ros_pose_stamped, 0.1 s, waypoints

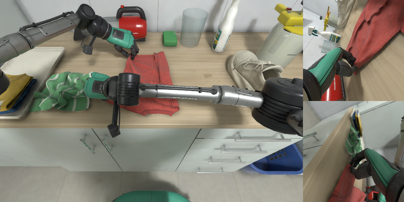R 460 171 899, 58 7 -81, 11 98 17, 1, tips 16 42 121, 23 59 124, 6 58 123, -10 40 64, -21 39 57. L 674 96 905, 38 -11 -92, 11 99 -7, 0, tips 16 -42 123, 24 -56 125, 7 -55 124, -10 -43 56, -22 -42 51. Base. Head 0 46. Camera 131 0 1292, 60 0 -80, 0 -100 0
right_pose: {position: {x: 0.4604, y: 0.1705, z: 0.8985}, orientation: {x: 0.078, y: 0.949, z: 0.063, w: 0.299}}
right_gripper: {position: 0.0014}
right_thumb: {thumb_x: 0.0162, thumb_y: 0.0421, thumb_z: 0.1205}
right_index: {index_x: 0.0229, index_y: 0.0589, index_z: 0.1237}
right_middle: {middle_x: 0.0061, middle_y: 0.0580, middle_z: 0.1228}
right_ring: {ring_x: -0.0098, ring_y: 0.0400, ring_z: 0.0639}
right_little: {little_x: -0.0210, little_y: 0.0390, little_z: 0.0574}
left_pose: {position: {x: 0.6744, y: 0.0958, z: 0.9049}, orientation: {x: 0.047, y: 0.979, z: -0.045, w: 0.195}}
left_gripper: {position: 0.0000}
left_thumb: {thumb_x: 0.0161, thumb_y: -0.0422, thumb_z: 0.1230}
left_index: {index_x: 0.0241, index_y: -0.0563, index_z: 0.1251}
left_middle: {middle_x: 0.0068, middle_y: -0.0547, middle_z: 0.1245}
left_ring: {ring_x: -0.0102, ring_y: -0.0432, ring_z: 0.0558}
left_little: {little_x: -0.0218, little_y: -0.0421, little_z: 0.0511}
base: {forward: 0.0000, left: 0.0000, turn_left: 0.000}
head: {pan: 0.001, tilt: 0.801}

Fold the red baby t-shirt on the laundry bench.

right_pose: {position: {x: 0.4594, y: 0.1662, z: 0.8982}, orientation: {x: 0.086, y: 0.947, z: 0.089, w: 0.297}}
right_gripper: {position: 0.0000}
right_thumb: {thumb_x: 0.0166, thumb_y: 0.0499, thumb_z: 0.1177}
right_index: {index_x: 0.0219, index_y: 0.0539, index_z: 0.1227}
right_middle: {middle_x: 0.0056, middle_y: 0.0531, middle_z: 0.1213}
right_ring: {ring_x: -0.0098, ring_y: 0.0400, ring_z: 0.0619}
right_little: {little_x: -0.0200, little_y: 0.0390, little_z: 0.0544}
left_pose: {position: {x: 0.6749, y: 0.0961, z: 0.9049}, orientation: {x: 0.045, y: 0.979, z: -0.048, w: 0.195}}
left_gripper: {position: 0.0009}
left_thumb: {thumb_x: 0.0176, thumb_y: -0.0570, thumb_z: 0.1168}
left_index: {index_x: 0.0222, index_y: -0.0475, index_z: 0.1219}
left_middle: {middle_x: 0.0055, middle_y: -0.0481, middle_z: 0.1214}
left_ring: {ring_x: -0.0103, ring_y: -0.0435, ring_z: 0.0556}
left_little: {little_x: -0.0210, little_y: -0.0413, little_z: 0.0512}
base: {forward: 0.0002, left: 0.0000, turn_left: 0.000}
head: {pan: 0.009, tilt: 0.800}
